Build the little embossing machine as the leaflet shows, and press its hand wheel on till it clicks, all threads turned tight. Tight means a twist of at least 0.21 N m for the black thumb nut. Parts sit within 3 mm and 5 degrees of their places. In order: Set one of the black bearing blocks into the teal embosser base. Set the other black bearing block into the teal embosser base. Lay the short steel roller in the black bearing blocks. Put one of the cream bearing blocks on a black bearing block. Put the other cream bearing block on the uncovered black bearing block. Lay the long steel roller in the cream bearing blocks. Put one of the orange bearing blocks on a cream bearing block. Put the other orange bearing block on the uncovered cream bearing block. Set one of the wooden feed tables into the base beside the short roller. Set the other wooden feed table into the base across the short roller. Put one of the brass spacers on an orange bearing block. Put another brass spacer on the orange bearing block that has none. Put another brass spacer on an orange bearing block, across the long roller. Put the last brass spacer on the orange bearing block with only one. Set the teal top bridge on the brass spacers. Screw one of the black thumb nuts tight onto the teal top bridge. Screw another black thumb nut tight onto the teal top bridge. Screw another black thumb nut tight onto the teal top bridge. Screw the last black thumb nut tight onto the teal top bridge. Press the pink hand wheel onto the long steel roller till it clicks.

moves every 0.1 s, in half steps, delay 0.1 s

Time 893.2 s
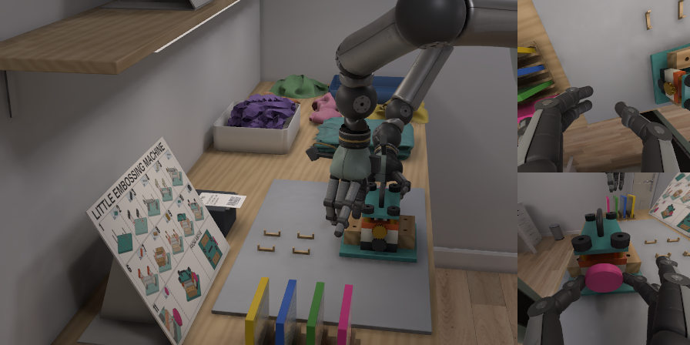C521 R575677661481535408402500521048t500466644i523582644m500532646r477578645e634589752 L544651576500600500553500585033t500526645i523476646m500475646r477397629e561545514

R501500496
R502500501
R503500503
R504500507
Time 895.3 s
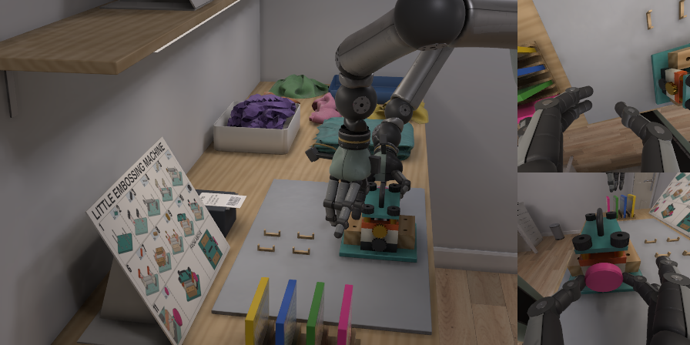C521 R575677662481535408402500520048t500466644i523582644m500532646r477578645e634589752 L544651576500600500553500585033t500526645i523476646m500475646r477397629e560545514

R502498500
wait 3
Rt500521494i500499500m500466488
Rt500506499m500489498
Rt500499500i500501500m500500501
Ri500501500m500501500
hold
Rt500499500m500500499
Rt500497500m500502500
Rt500492500i500508495m500507500r500509495
Ri500514491m500507500r500514492
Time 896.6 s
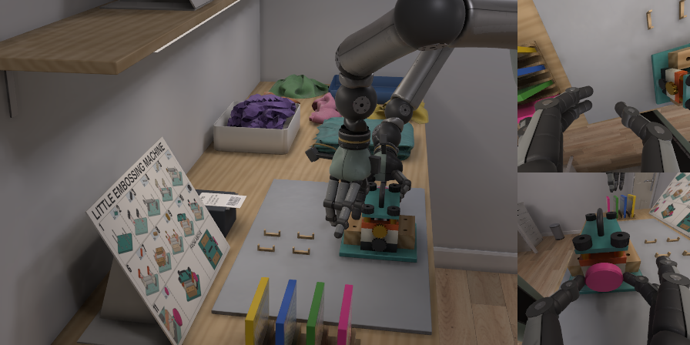C521 R575677662481535408402500520055t500463644i523582644m500536646r477578645e635589752 L544651576500600500553500585033t500526645i523476646m500475646r477397629e561545514

Rt500495500i500515490m500504500r500514492
Rt500498501i500511492r500513491
Ri500508493r500512491
Ri500506495r500510493
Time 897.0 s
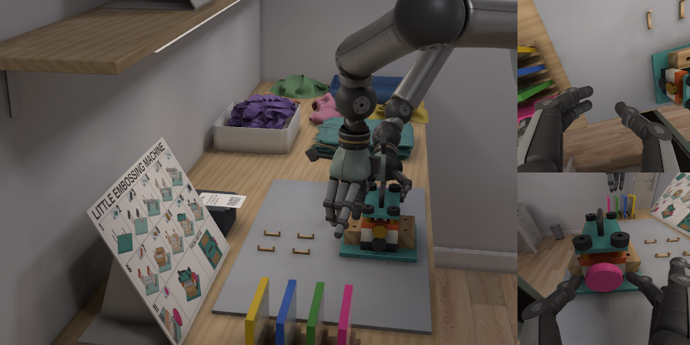C521 R575677662481535408402500520066t500457644i523596635m500541646r477592637e634589752 L544651576500600500553500585033t500526645i523476646m500475646r477397629e561545514

hold
hold
hold
Rr500502498
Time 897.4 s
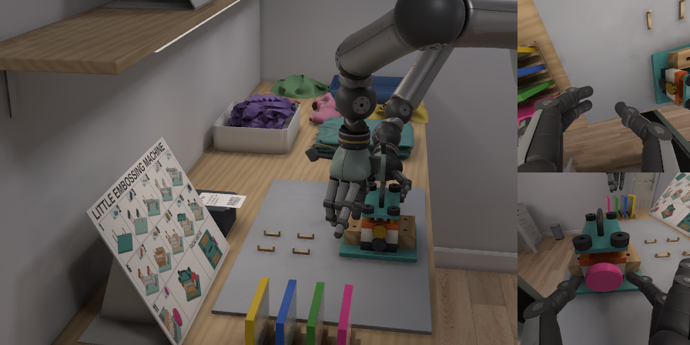C521 R575677662481535408402500520067t500457645i523603629m500541646r477601631e634589752 L544651576500600500553500585033t500526645i523476646m500475646r477397629e561545514

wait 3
R502498501
R504498509
R507494523t500498500m500503500
R516484543504500499500t500496500m500504500
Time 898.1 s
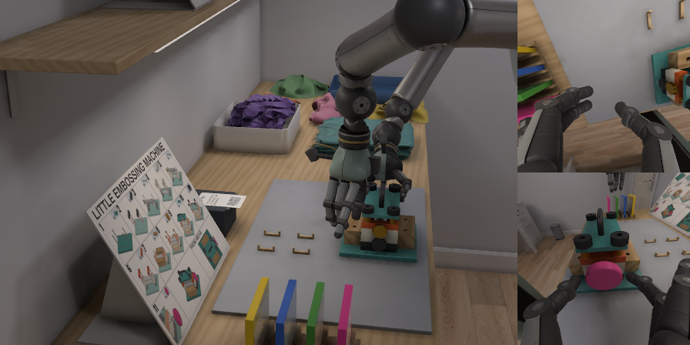C521 R575676663481535408402500520067t500457645i523602629m500541647r477601631e635589752 L544651576500600500553500585033t500526645i523476646m500475646r477397629e561545514

R523472554508500498500
R527466553512500497500
R526468539514500497500
R519476526512502497500
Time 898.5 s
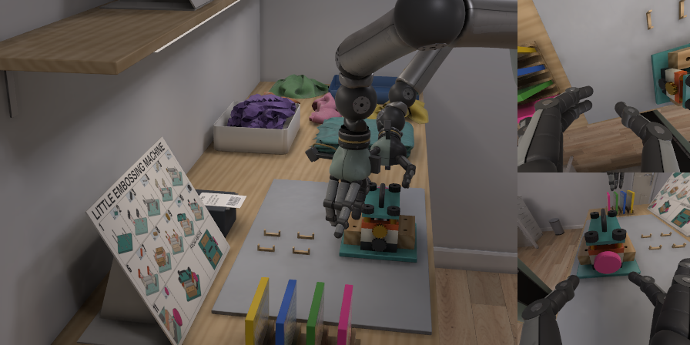C521 R580671675481542411402500521073t500453645i523602629m500545647r477601631e642581757 L544651576500600500553500585033t500526645i523476646m500475646r477397629e561545514

R512484516508500498500
R506490509
R503494505502500500500
hold
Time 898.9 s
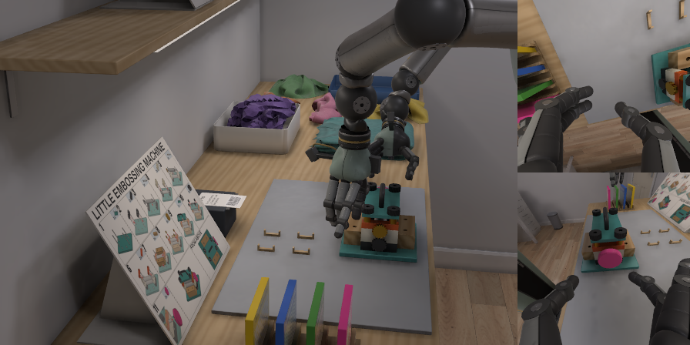C521 R582668678481546413402500521074t500453645i523602629m500545646r477601631e647576759 L544651576500600500553500585033t500526645i523476646m500475646r477397629e561545514

hold
R503498497
hold
hold
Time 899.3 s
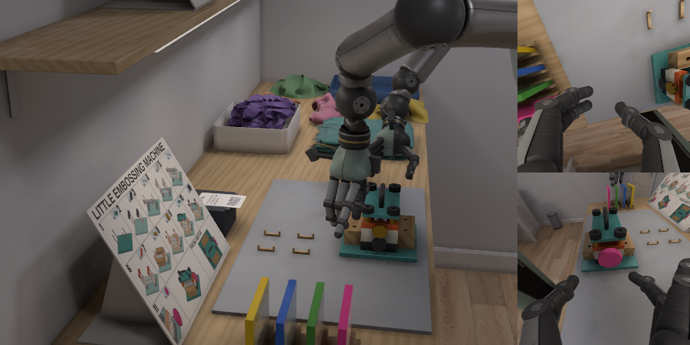C521 R582668678481547414402500521074t500453645i523602629m500545646r477601631e648576759 L544651576500600500553500585033t500526645i523476646m500475646r477397629e560545514

hold
hold
hold
hold
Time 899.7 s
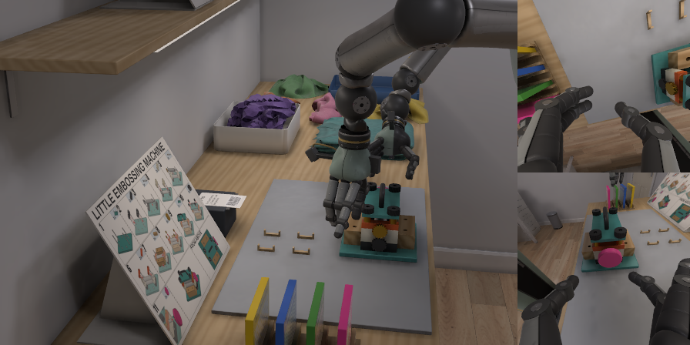C521 R582668678481547414402500521074t500453645i523602629m500545646r477601631e648576759 L544651576500600500553500585033t500526645i523476646m500475646r477397629e561545514

done
